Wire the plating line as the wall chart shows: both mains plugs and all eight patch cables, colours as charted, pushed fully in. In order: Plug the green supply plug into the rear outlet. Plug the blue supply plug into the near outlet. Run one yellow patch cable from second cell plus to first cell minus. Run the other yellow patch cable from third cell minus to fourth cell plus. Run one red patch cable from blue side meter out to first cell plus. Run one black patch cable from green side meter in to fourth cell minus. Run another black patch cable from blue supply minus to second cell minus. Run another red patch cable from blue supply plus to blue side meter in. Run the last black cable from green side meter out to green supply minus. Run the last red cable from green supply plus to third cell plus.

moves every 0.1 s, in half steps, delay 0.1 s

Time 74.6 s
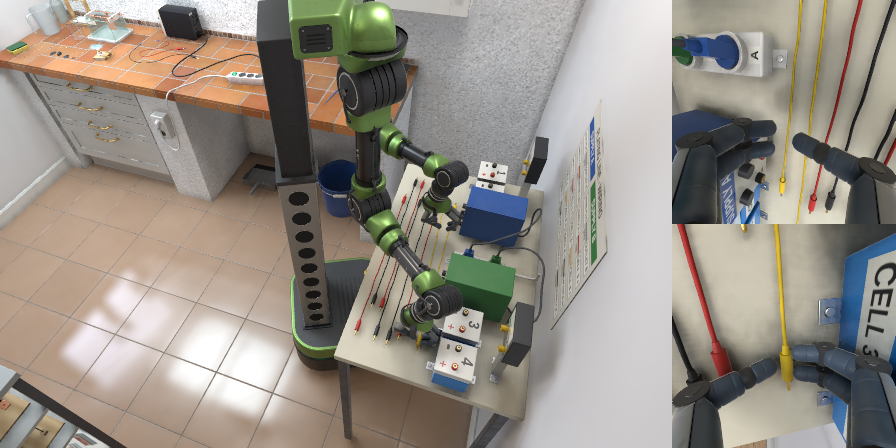C549 R547792394515599495593484466013t500485628i512515630m488516630e513722466 L578776485533593487413536534015t500517630i512484631m488484631e520717553

Rm500495500
Rt500503501i500495500
Rt500503502i500498500m500495500
Rt500502499i500497498m500497498
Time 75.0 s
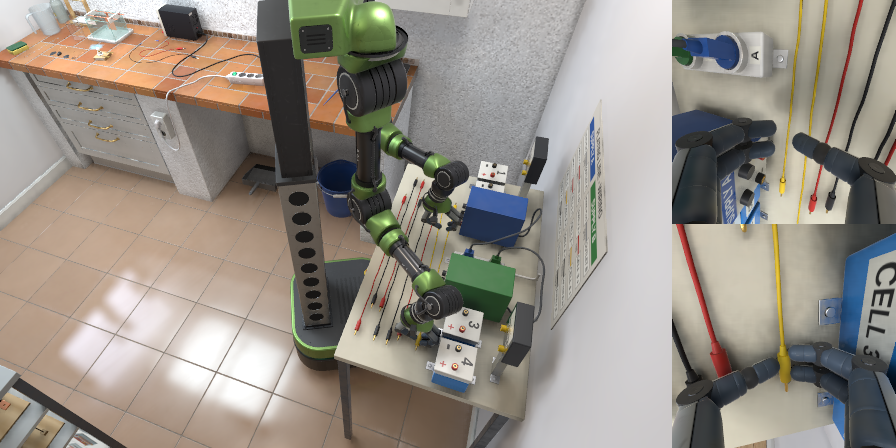C549 R547792394515599495593485466007t500488628i512512631m488513631e513722465 L578776485533593487413536534015t500517630i512484631m488484631e520717553

Rt500506496i500494496m500494496
Rt500510492i500490494m500491494
Ri500491495
Rt500510494i500491496
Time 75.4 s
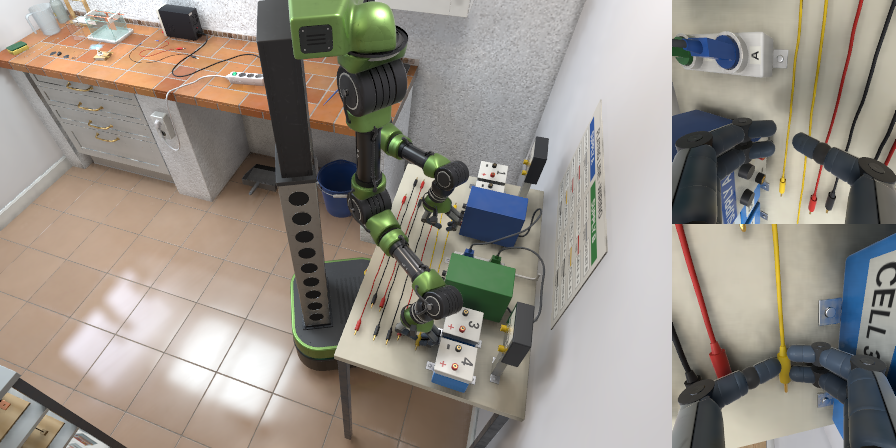C549 R547793394515599495593484466005t500489627i512511629m488511630e513722465 L578776485533593487413536534015t500517630i512484631m488484631e520717553

Rt500509495m500491496
hold
hold
R497496501t500512493i500489494m500489494
R496490500498502499500t500513492i500488493m500488493
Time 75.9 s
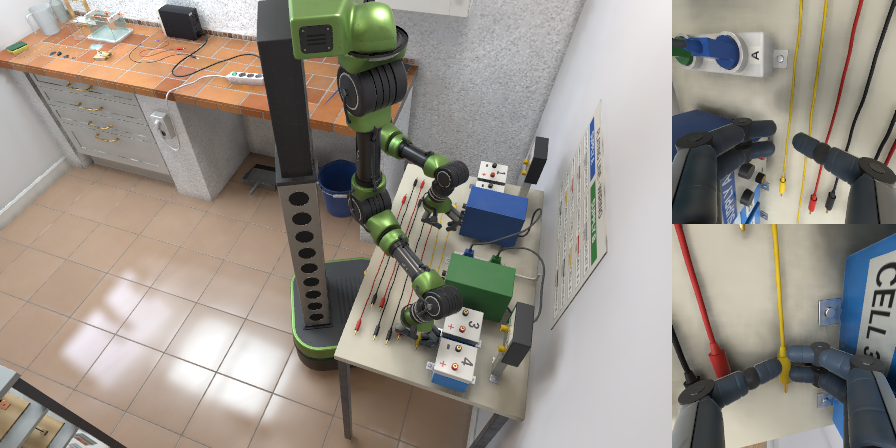C549 R547793394515599495593484466004t500490626i512511629m488511630e513722466 L578776485533593487413536534015t500517630i512484631m488484631e520717553

R492480492497504497500t500512493i500489494m500489494 L499500502
R488472482498506495500t500508496i500491496m500492496 L500504500501500503500
R481472457 L500510500502500505500
R475478434500504500500 L503514499503500508500
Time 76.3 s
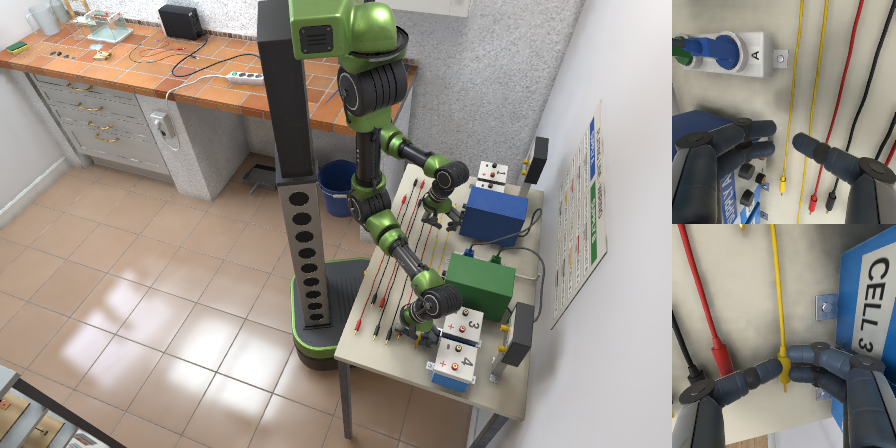C549 R546791393516599494592483464004t500490626i512511630m488511630e513722466 L578776485533593487413536534015t500517630i512484631m488484631e520717553

R470486414502502505500 L503518499503500508500
R466492404501500507500 L504520500503500510500
R464494399503500508500 L503520499504500510500
R463494400501500507500 L502522501504500510500
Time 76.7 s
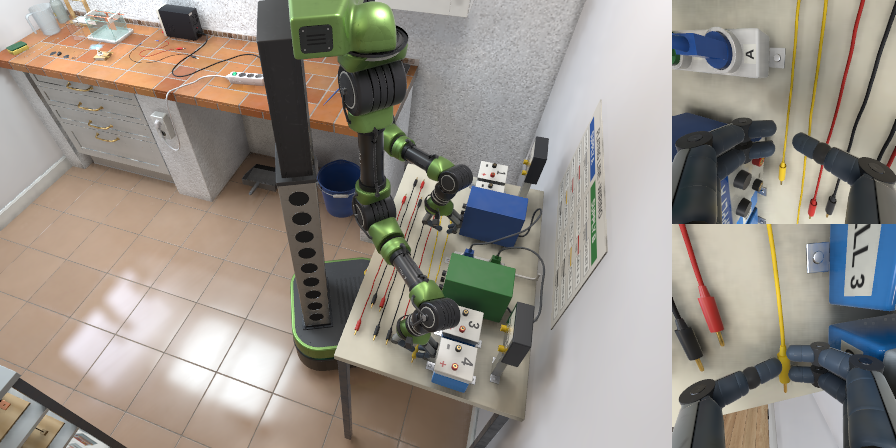C549 R542788381515599494591484463004t500489627i512511630m488511630e516722457 L579779484529595489412531535015t500517630i512484631m488484631e523716551

R465494406501500507500t500511494i500489494m500490495 L502522501505500513500
R468494415501500507500t500512492i500488493m500489494 L504522502505500513500
R474494431501500507500t500514491i500487492m500487493 L504522500505500515500
R482496449 L504520500505500515500
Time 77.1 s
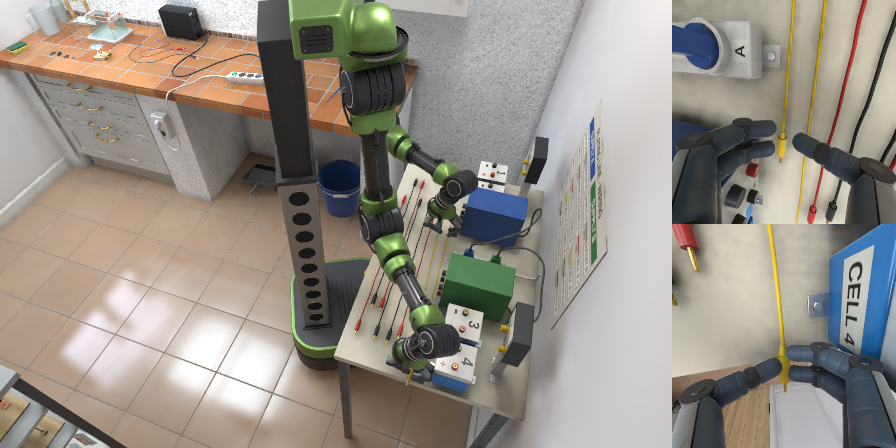C549 R537788366511599496592488463004t500490627i512511630m488511630e520719443 L579783484523597492410524536015t500517630i512484631m488484631e526714548

R489498469t500511494i500489494m500490495 L504516500504500512500
Rt500509495i500490494m500491495 L502510501
R495498496 L499506502
hold
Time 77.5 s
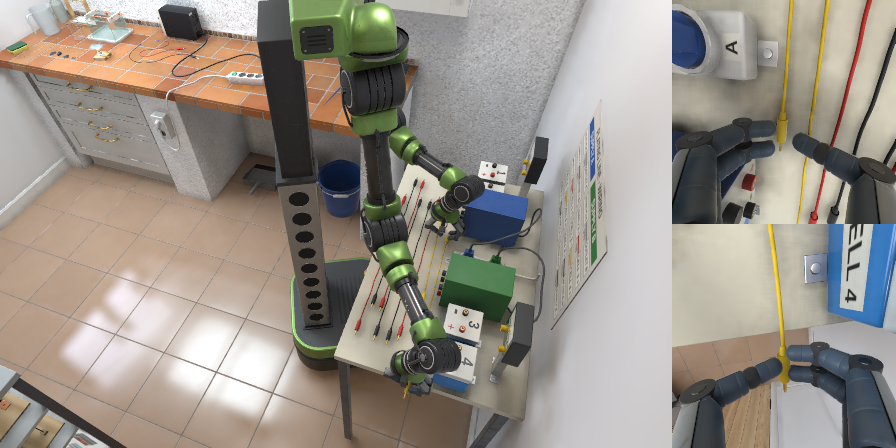C549 R535788359509600496592490463004t500490627i512511630m488510630e521717436 L580786484516599494408517536015t500517630i512484631m488484631e530712544

hold
hold
hold
L502506501503498508500
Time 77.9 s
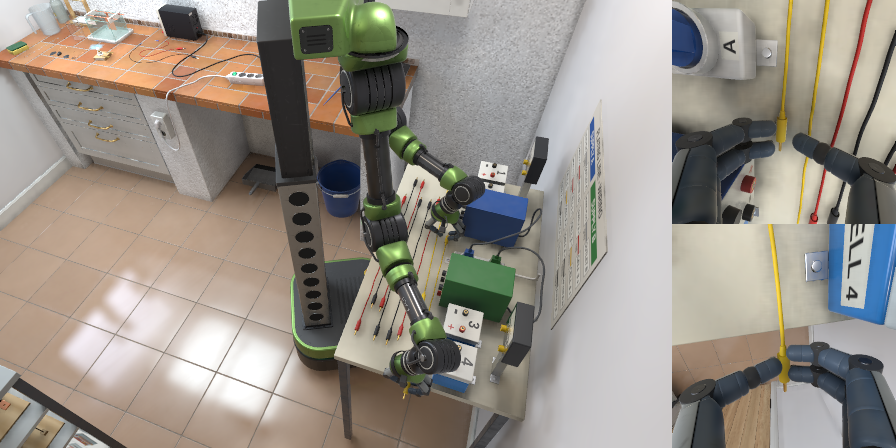C549 R535788359509600496592490463004t500490627i512511630m488510630e521717436 L580786484515599494408516536015t500517630i512484631m488484631e531712544

L504512502507498516500
L508522501510496523500
L509528499511496526500
L506528500509496521500
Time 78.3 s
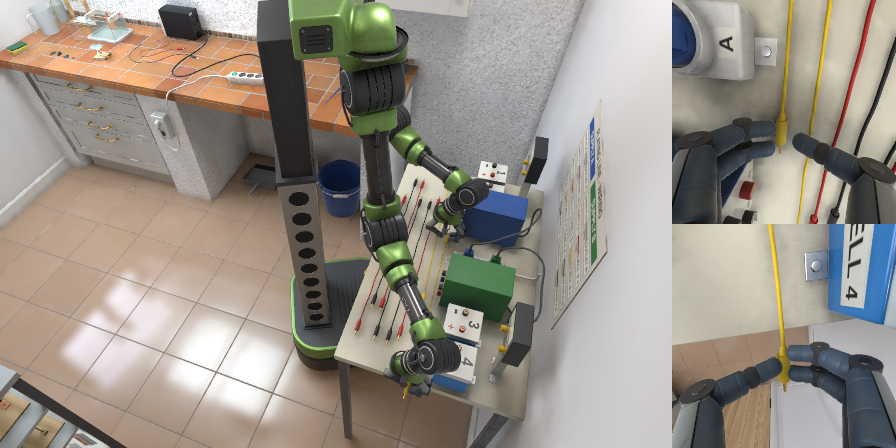C549 R535788359509600496592490463004t500490627i512511630m488510630e521717436 L580788484509600497407509535015t500517630i512484631m488484631e535709540

L502526501
L498520504
L498514504
hold
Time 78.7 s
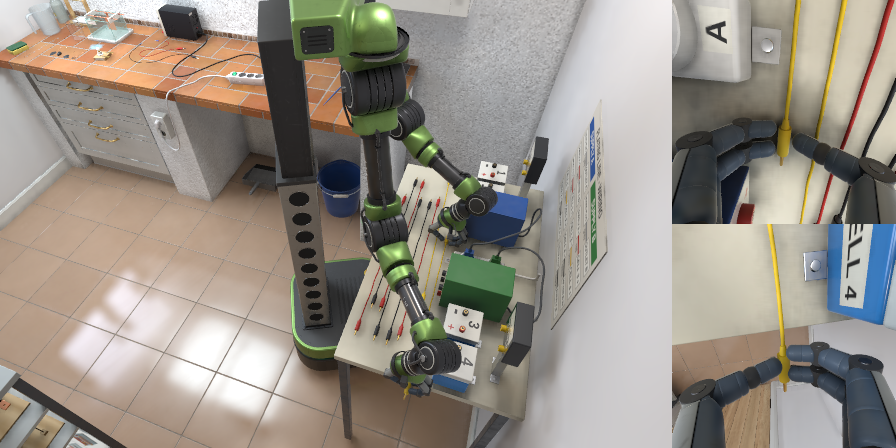C549 R535788359509600496592490463004t500490627i512511630m488510630e521717436 L581793484500600501406499534015t500517629i512484631m488484631e543701534

L498510504t500497501i500505500m500505500
hold
hold
Lt500502502m500500501
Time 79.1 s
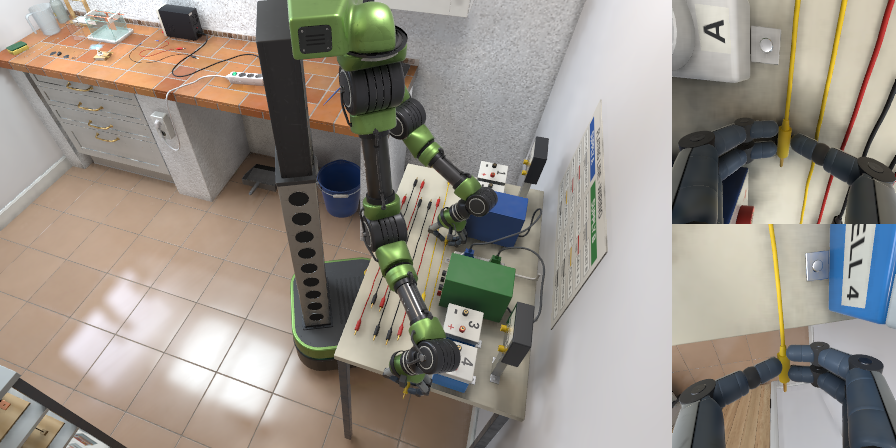C549 R534788359509600496592490463004t500490627i512511630m488510630e521717436 L581793484499600501406499534009t500514628i512488630m488488630e544700533

Lt500497499i500502499m500503499
Lt500492496i500506497m500506497
Lt500488493i500509495m500509495
hold
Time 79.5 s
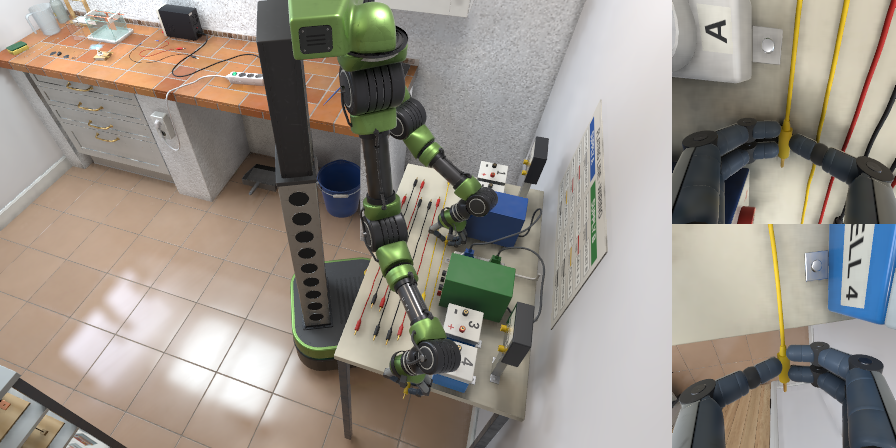C549 R535788359509600496592490463004t500490627i512511630m488510630e521717436 L582793484500600501406499534007t500513627i512489629m488489629e544700533

Lt500490495
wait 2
L496502505t500488493i500511495m500511495
L495496502t500487492
L493482501498500495500
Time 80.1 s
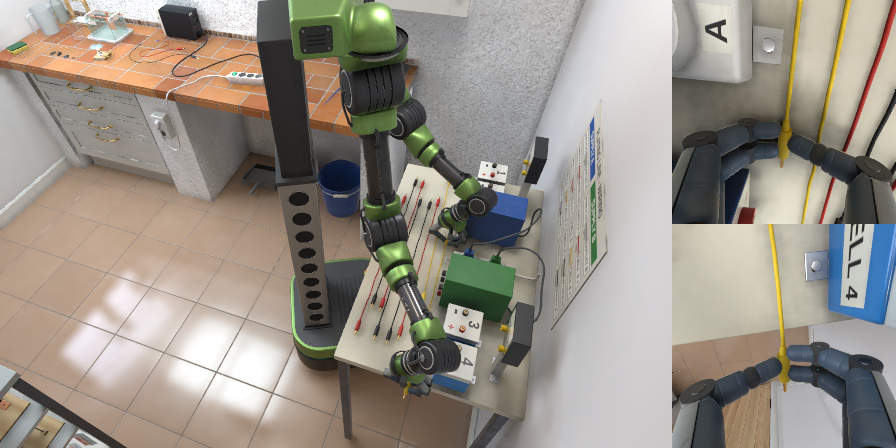C549 R535788359509600496592490463004t500490627i512511630m488510630e521717436 L582793484500600501406500534006t500512626i512489629m488489629e544701533

L492466499495498487500i500512494m500512494
R497494503 L491450496489498474500
R495490502500496500500 L488444497485498468500
R494474504497490503500 L484446498479498467500
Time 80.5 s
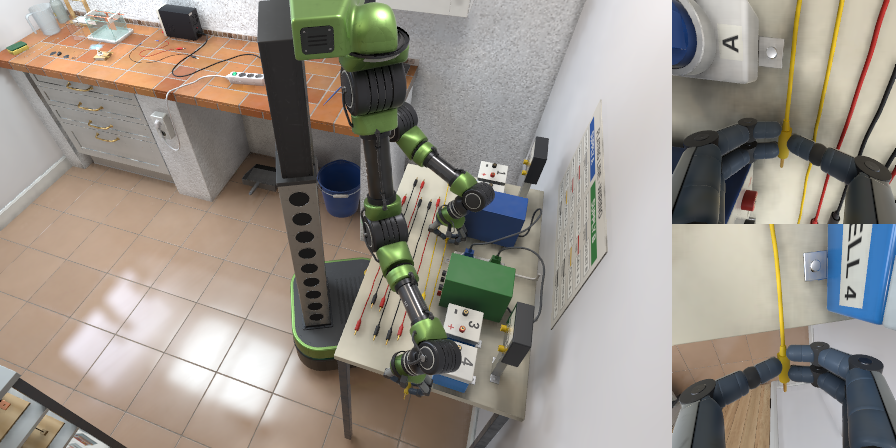C549 R535787359509600496592490463004t500490627i512511630m488510630e521717436 L581788483508600497406508533005t500511626i512489629m488489629e538706538

R491454505495480507500 L481454494472496473500
R490428509491470511500 L480464492464494483500
R487408516489462517500 L478468491458492491500
R486392524485458520500i500489493 L476468495456492497500
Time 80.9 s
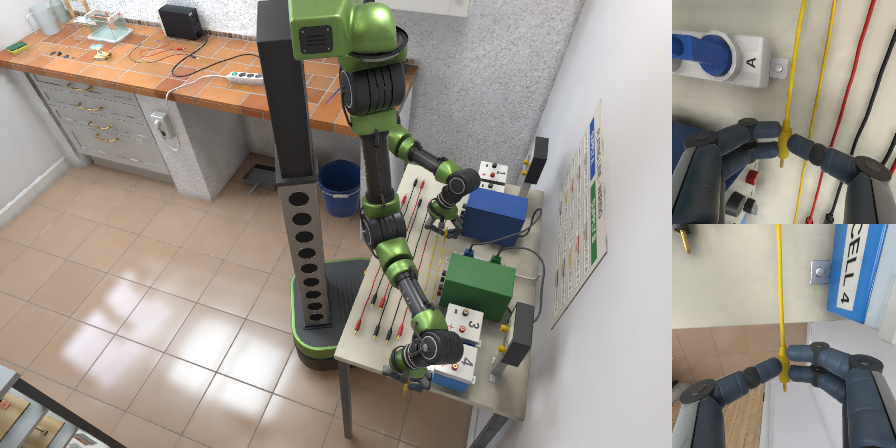C549 R533778359505600493597494476004t500490627i512511630m488510630e521718441 L578781481522596480408527527005t500511626i512489629m488489629e524716551

R486386533485456522500t500511493i500488492m500489493 L477466497455492499500
R490382541484456524500t500513492i500487491m500488492 L481462505457492500500
R493382549485458526500i500486491 L485460511459492500500
R498384558484458528500t500514492 L489460517462492502500
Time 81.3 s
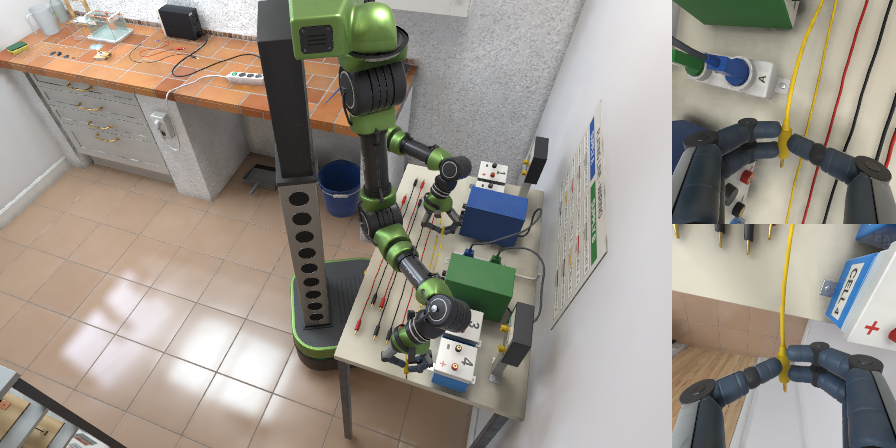C549 R532762364496599486600503498003t500490627i512511630m488510630e519720449 L576776480523589462407532517005t500511626i512489629m488489629e519719559

R504388564484460528500m500487493 L493464521465492501500
R509392568482460529500 L498466527469494502500
R512396572482460529500 L500470532472494504500
R515402573482460529500 L503474536477494503500
